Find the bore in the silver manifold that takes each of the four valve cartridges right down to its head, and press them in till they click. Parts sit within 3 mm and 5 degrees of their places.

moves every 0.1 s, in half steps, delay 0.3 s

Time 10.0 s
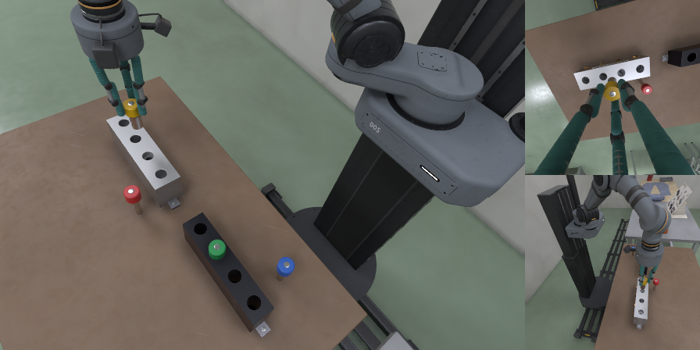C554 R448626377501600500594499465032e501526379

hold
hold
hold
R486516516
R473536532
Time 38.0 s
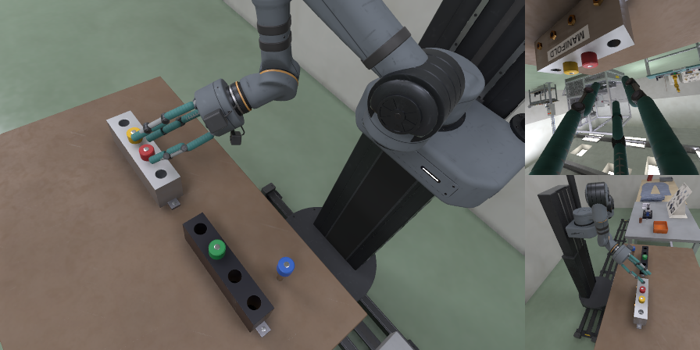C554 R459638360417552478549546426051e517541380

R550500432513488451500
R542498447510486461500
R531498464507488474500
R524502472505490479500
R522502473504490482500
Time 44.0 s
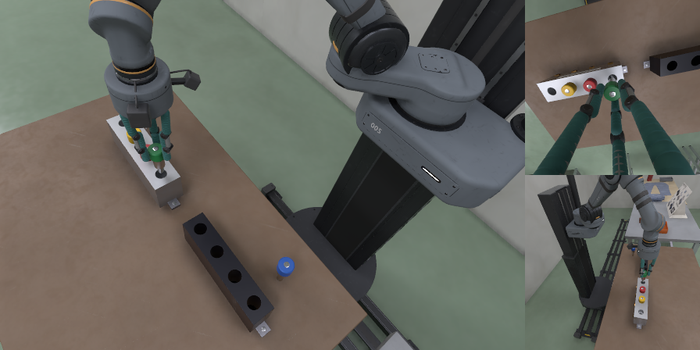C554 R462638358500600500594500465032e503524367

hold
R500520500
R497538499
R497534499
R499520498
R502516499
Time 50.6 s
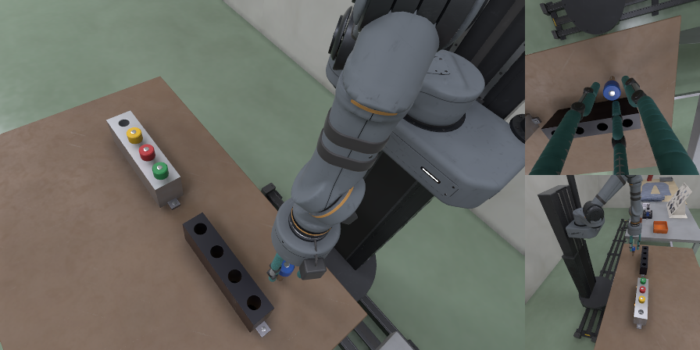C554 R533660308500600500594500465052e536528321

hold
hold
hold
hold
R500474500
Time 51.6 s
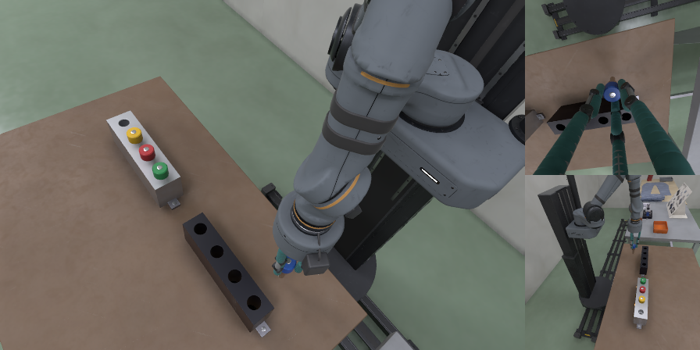C554 R533652308500600500594500465032e538524325

R456436538
R433470559
R421490570
R417496571
R419498570
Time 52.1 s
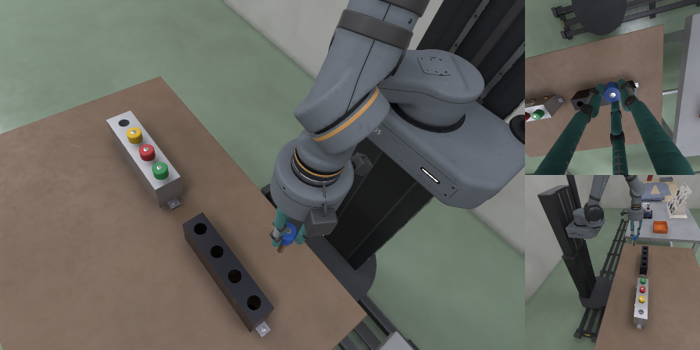C554 R526629314500600500594500465032e542509346

R420500572
R420500572
R419500570
R419500570
R419500570
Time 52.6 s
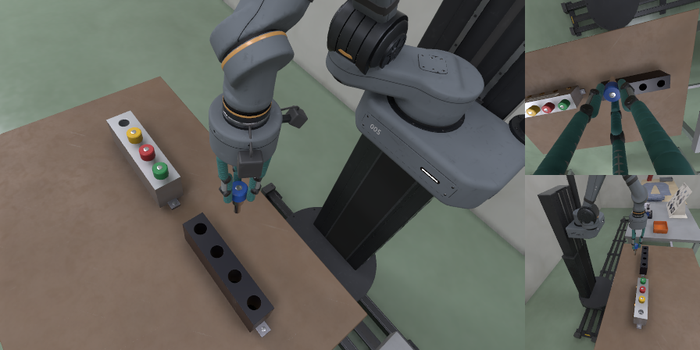C554 R504628333501600500594500465032e533510359

R420500572498500501500
R420500572
R419498570
R419498570
R419500570
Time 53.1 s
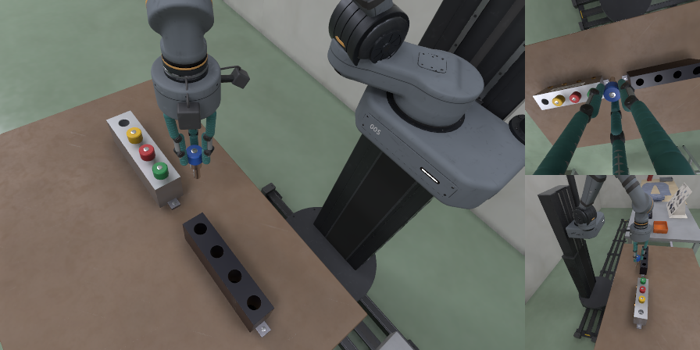C554 R481628353501600499594499465032e521514370

R419500570
R420500572
R419500570
R419500570
R420502568
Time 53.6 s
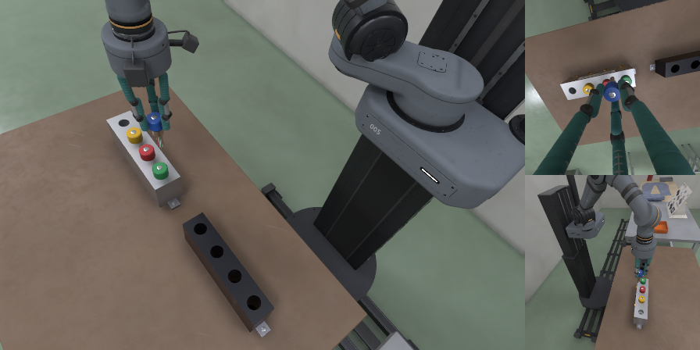C554 R459628372501600499594499465032e508522379

R422514567
R430526561
R453536540
R479536515
R494520501
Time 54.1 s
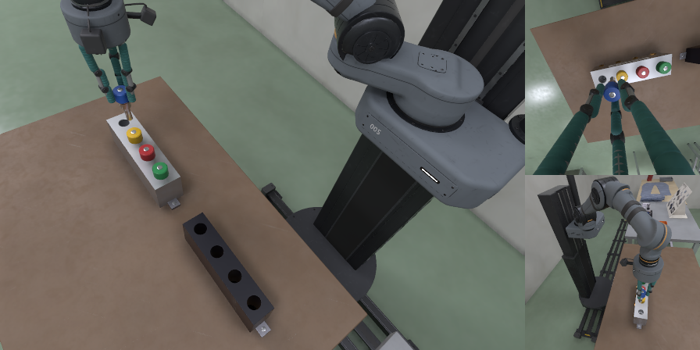C554 R437630391502600499594498465032e494538388

R499504498
R499498498
hold
hold
hold
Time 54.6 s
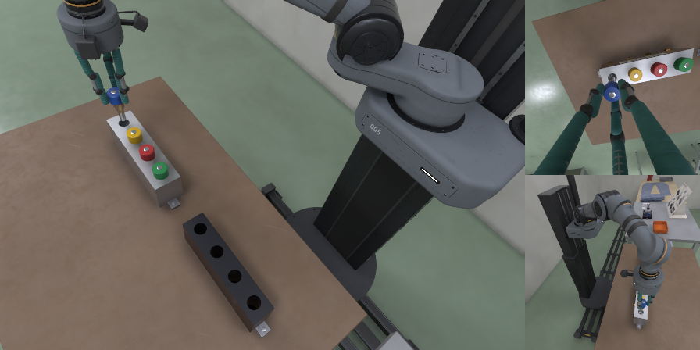C554 R432636394500600500594500465032e489547391

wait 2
R500512500
R500526500
R500532500
R500530500
R500522500
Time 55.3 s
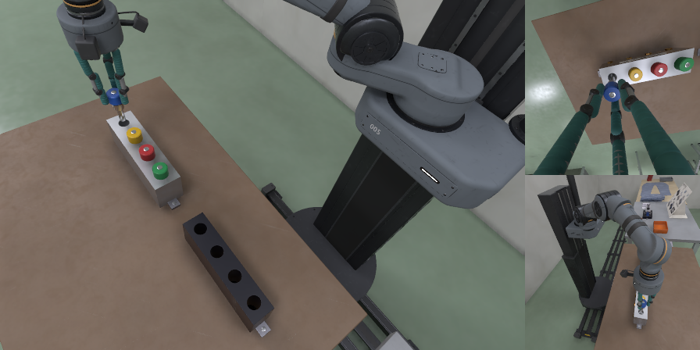C554 R433638394500600500594500465032e489549391

R500512500
R500512500
R500520500
R500532500
R500544500
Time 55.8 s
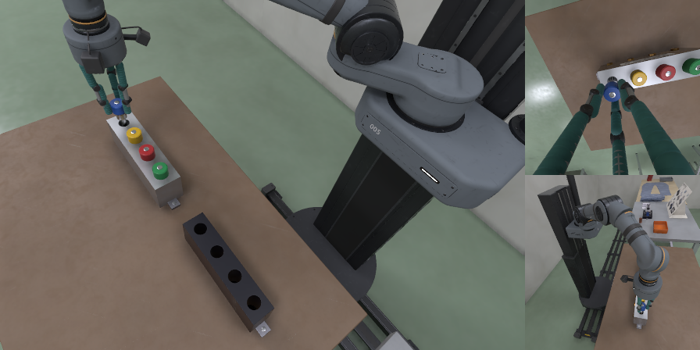C554 R432645394500600500594500465032e488551391

R500538500
R500524500
R500518500
R500518500
R500516500
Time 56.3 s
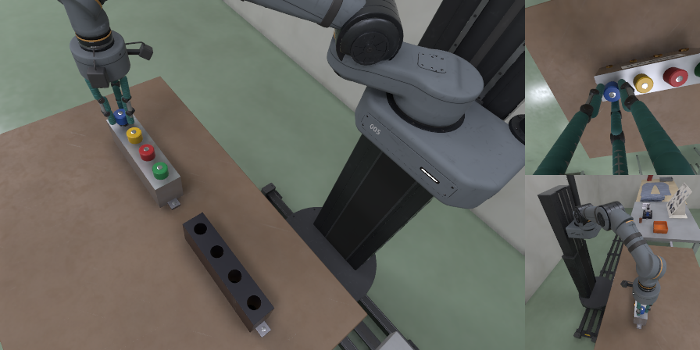C554 R432654394500600500594500465032e486556391

hold
hold
R500508500
R500500500
R500498500
R500496500
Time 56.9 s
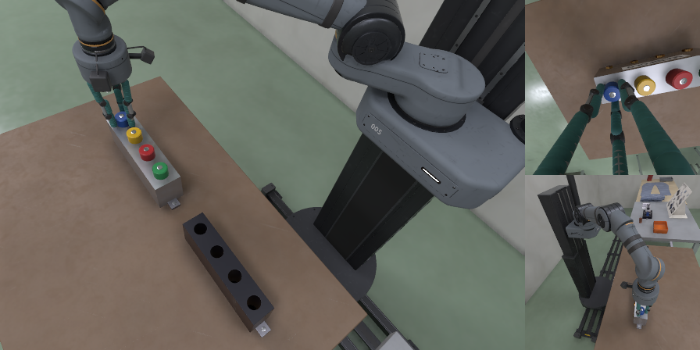C554 R432655394500600500594500465032e486557391

hold
hold
R500496500500500500514
R500496500500500500509
hold
hold
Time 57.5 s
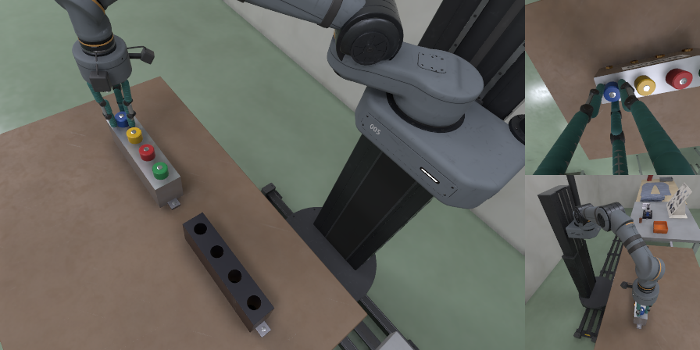C554 R432655394500600500594500465033e486557391

R502488499500500500510
R500462500
R504436498
R506420495
R510412488
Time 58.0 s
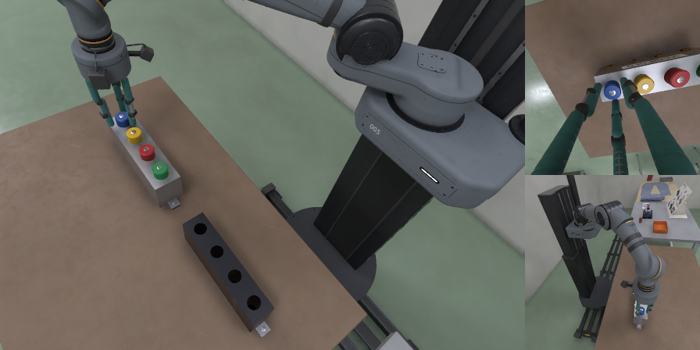C554 R432653394499600500594501465046e486555391

R517412480501500497500e523450493
R519426477
R515450481
R509474487
R504490494
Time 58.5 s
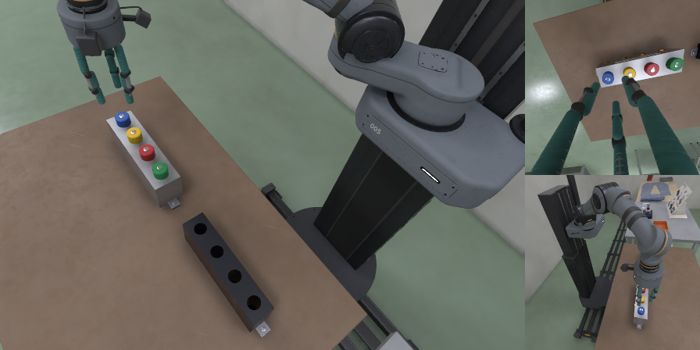C554 R435630391499600500594501465052e492542390

R502498499
hold
hold
hold
hold
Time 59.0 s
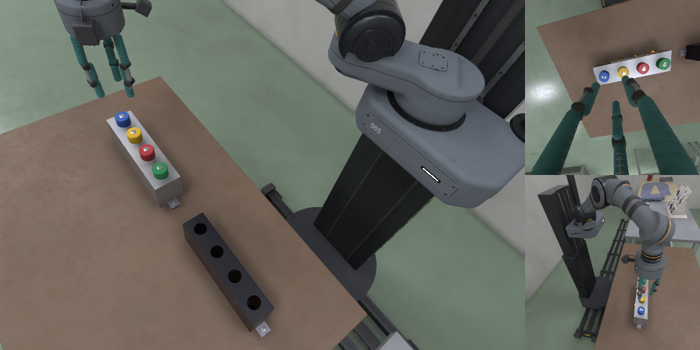C554 R437625389500600500594500465052e494537388

hold
hold
hold
hold
hold
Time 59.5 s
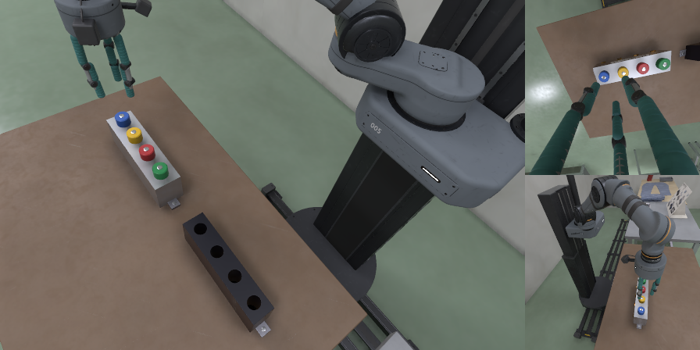C554 R437625389500600500594500465052e494537388

hold
hold
hold
hold
hold
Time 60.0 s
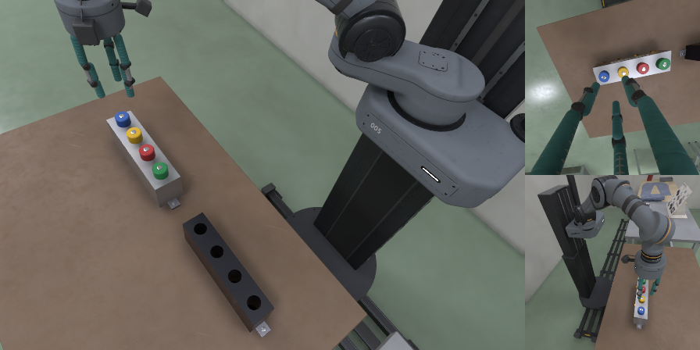C554 R437625389500600500594500465052e494537388

done
